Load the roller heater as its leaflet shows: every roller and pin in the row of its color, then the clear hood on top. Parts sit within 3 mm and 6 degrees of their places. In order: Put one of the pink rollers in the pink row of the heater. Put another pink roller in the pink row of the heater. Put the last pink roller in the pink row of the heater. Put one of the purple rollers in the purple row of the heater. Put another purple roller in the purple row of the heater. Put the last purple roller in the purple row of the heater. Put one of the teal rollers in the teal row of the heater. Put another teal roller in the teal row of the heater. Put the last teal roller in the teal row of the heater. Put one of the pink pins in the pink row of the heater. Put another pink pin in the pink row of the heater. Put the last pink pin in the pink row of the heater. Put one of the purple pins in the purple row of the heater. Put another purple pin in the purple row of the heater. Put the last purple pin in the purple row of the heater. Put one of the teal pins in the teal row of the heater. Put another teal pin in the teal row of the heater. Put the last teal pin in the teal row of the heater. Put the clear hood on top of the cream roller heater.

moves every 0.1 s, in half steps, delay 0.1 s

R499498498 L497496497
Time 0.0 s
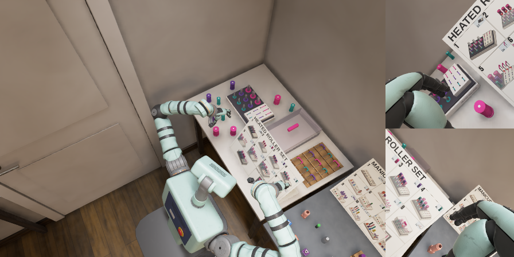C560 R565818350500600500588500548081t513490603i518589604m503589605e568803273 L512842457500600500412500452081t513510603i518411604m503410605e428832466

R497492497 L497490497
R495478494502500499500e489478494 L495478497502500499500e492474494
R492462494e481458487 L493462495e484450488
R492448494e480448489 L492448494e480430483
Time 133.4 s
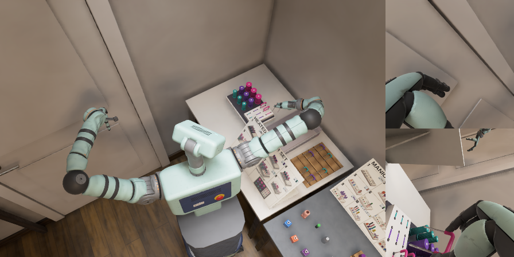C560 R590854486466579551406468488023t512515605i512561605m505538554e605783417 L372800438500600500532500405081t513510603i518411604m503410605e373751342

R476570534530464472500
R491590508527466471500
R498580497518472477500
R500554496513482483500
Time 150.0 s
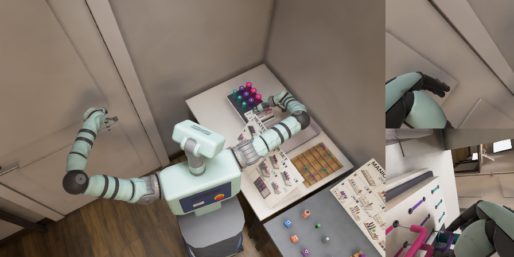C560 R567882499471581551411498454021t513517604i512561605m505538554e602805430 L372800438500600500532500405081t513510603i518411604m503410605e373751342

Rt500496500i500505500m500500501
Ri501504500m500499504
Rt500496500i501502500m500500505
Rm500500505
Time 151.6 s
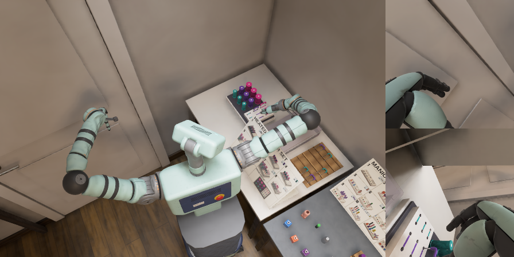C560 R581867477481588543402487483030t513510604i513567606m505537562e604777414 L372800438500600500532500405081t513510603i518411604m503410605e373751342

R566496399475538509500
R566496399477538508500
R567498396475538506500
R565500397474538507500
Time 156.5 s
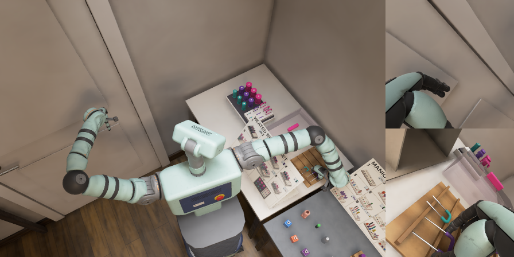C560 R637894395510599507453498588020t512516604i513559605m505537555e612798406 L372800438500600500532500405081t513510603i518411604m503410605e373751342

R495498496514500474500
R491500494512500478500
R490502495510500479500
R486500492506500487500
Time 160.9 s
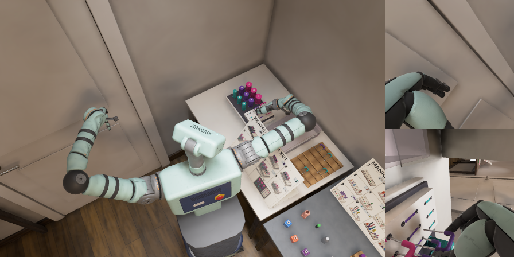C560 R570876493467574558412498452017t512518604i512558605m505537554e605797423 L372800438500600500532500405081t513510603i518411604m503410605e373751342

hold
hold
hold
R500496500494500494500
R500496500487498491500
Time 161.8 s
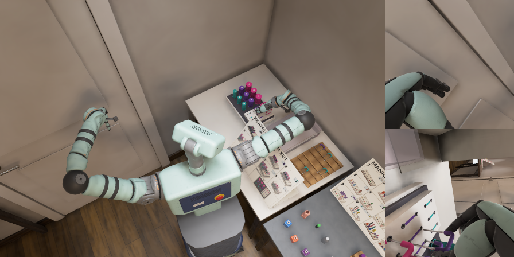C560 R570876493472583549413499451017t512518604i512558605m505537554e604798426 L372800438500600500532500405081t513510603i518411604m503410605e373751342

R501500497
R501502497
R499504498
R499504498
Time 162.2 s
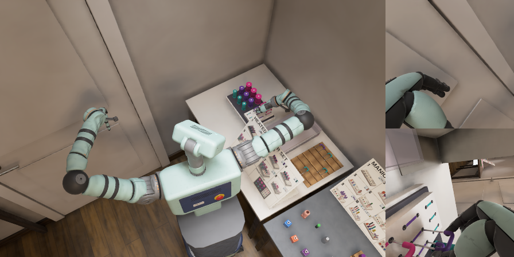C560 R570877493472583548413499451017t512518604i512558605m505537554e604799426 L372800438500600500532500405081t513510603i518411604m503410605e373751342

R499502498
Ri501493499
Rt501503500i501496500
Rt500498501i500503501m500500508
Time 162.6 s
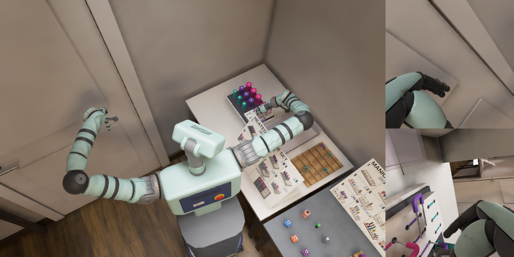C560 R570878493472583548413499451009t513523603i513552604m505537554e604799426 L372800438500600500532500405081t513510603i518411604m503410605e373751342

Rt500501501i500499501
Rt500502501m500500507
Rt500504500
Rt500505500i500496500
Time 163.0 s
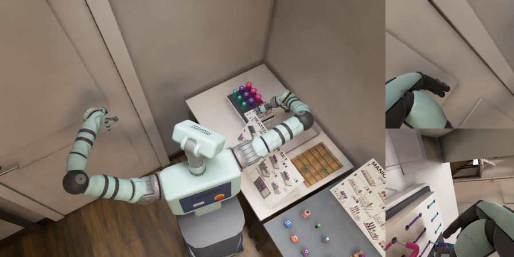C560 R570878493472583548413499451007t513524605i513551605m505537562e604799426 L372800438500600500532500405081t513510603i518411604m503410605e373751342

Rt500505500i500496500
Rt500504500i500496500
Rt499504500i500495500
Rt500505500
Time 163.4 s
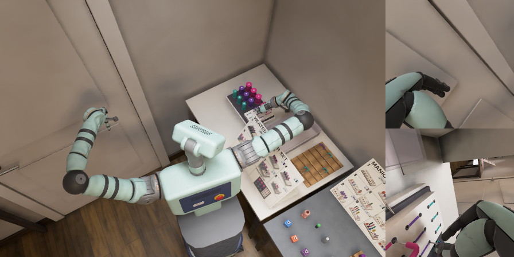C560 R570878493472583548413499451000t513529604i513547605m505537562e604799426 L372800438500600500532500405081t513510603i518411604m503410605e373751342

R501492497497500499500t500497500i500504500
R504474491487504494500t500492500i499510500
R508460483476508489500t500498500i500504500
R520468471467510485500t500495500i499506500
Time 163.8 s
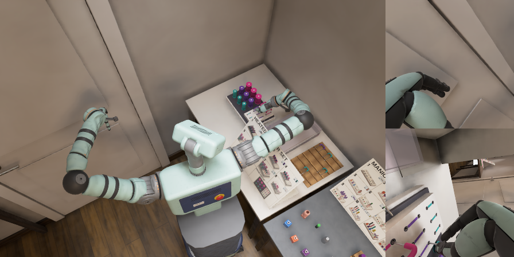C560 R571875492475587543412498453004t513527605i513551605m505537563e604796425 L372800438500600500532500405081t513510603i518411604m503410605e373751342

R531486464460510482500t500492500i500509500
R537506465455512481500t500485500i499515500
R532524472455512481500t500486500i500514500
R523540488464510485500
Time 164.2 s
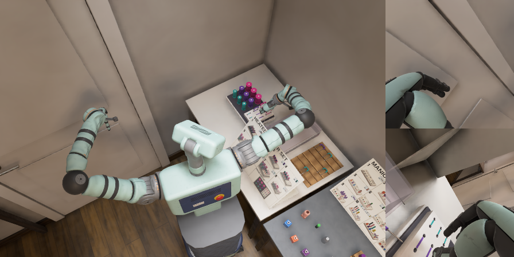C560 R578874484490598516408497461019t513518605i513562606m505537563e603796427 L372800438500600500532500405081t513510603i518411604m503410605e373751342

R513546499476508489500
R506528501489504493500
hold
hold
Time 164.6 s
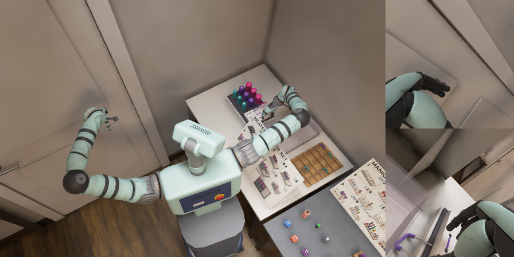C560 R581882484497600501406498466029t513511605i513568605m505537563e601802431 L372800438500600500532500405081t513510603i518411604m503410605e373751342

hold
hold
R499498498
R501498497
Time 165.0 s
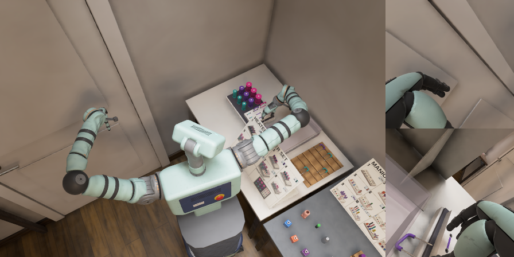C560 R581882483497600501406498466029t513511605i513568605m505537563e601802431 L372800438500600500532500405081t513510603i518411604m503410605e373751342

hold
hold
R498498494
R502506480497504499500
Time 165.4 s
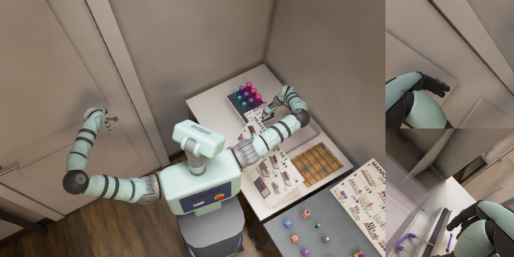C560 R581882483497600501406498466029t513511605i513568605m505537563e601802431 L372800438500600500532500405081t513510603i518411604m503410605e373751342

R507516467494510499500
R510528470
R508536479
R504538488
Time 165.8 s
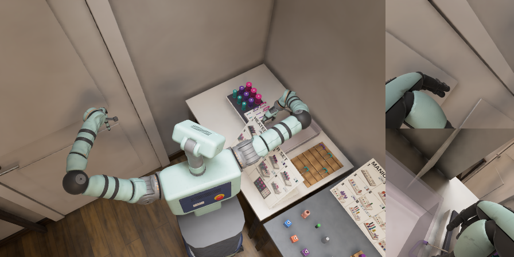C560 R583888477498600499405498470029t513511605i513568605m505537563e603803429 L372800438500600500532500405081t513510603i518411604m503410605e373751342

R500536493
R500530496
R501522497
R501510497
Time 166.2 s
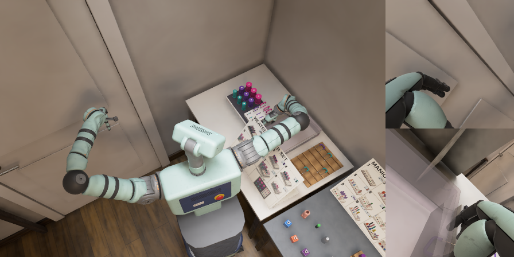C560 R583896477498600499405497470029t513511605i513568605m505537563e602808430 L372800438500600500532500405081t513510603i518411604m503410605e373751342

hold
hold
R499496498
R499502498
R499506498
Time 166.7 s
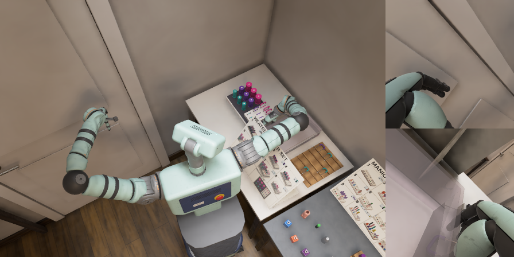C560 R583897477498600499405498470029t513511605i513568605m505537563e602809430 L372800438500600500532500405081t513510603i518411604m503410605e373751342

R499508498
R499508498
R499508498
R501506497
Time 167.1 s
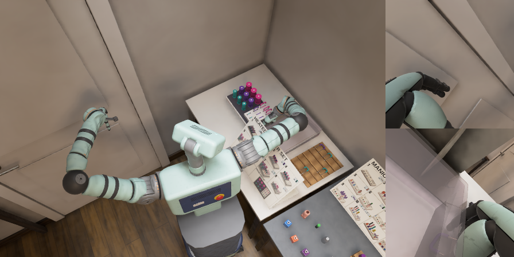C560 R583899477498600498405498470029t513511605i513568605m505537563e601811431 L372800438500600500532500405081t513510603i518411604m503410605e373751342

R501502497
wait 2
Rt500503500i500498500
Rt500506500i500495500
Rt500506500
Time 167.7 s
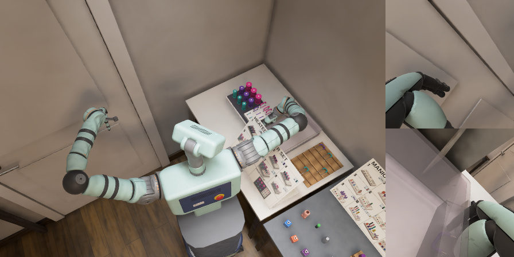C560 R583900477498600498405498470026t513513605i513566605m505537563e601811431 L372800438500600500532500405081t513510603i518411604m503410605e373751342

Rt500505500i500495500
Rt500504500i500495500
Rt500504500i500495500
Rt500502499i500497499
Rt501506499i501494499m500500498
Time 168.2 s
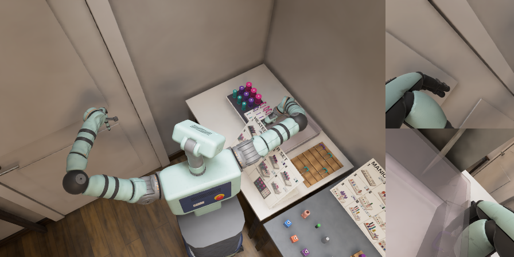C560 R583900477498600498405498470020t513517605i513562606m505537563e601811431 L372800438500600500532500405081t513510603i518411604m503410605e373751342

Rt500504499i500497499m500500497
R499492498t500505499i500496499
R500484500m500500497
R500478500
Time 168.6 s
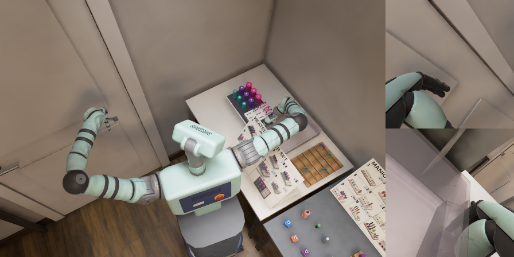C560 R583899477498600498405498470019t512518604i513561605m505537560e601810431 L372800438500600500532500405081t513510603i518411604m503410605e373751342

R499474498
R499466498
R499458498
R499452498
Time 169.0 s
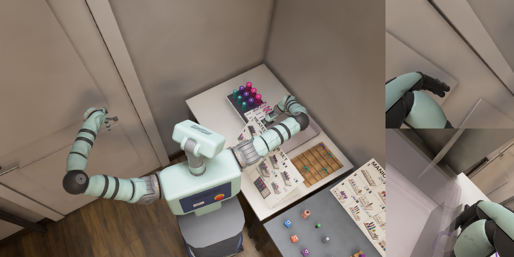C560 R583893477498600499405498470019t512518604i513561605m505537558e602806429 L372800438500600500532500405081t513510603i518411604m503410605e373751342

R499446498
R498442497
R498444497
R499454498
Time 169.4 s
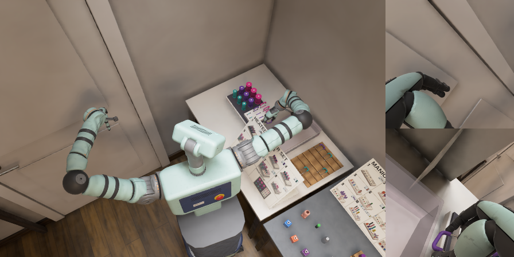C560 R583882477498600499405498470019t512518604i513561605m505537558e604798427 L372800438500600500532500405081t513510603i518411604m503410605e373751342

R501466497
R501480497
hold
hold
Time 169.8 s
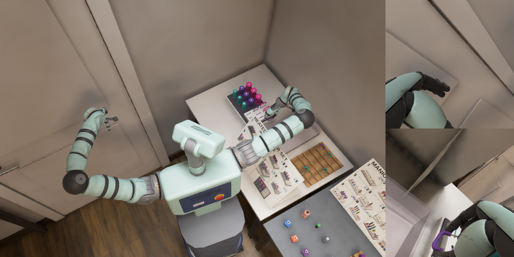C560 R583876477498600499405498470019t512518604i513561605m505537558e604795426 L372800438500600500532500405081t513510603i518411604m503410605e373751342

hold
R522478474500488496500
R544460451496476490500
R555464437495464484500
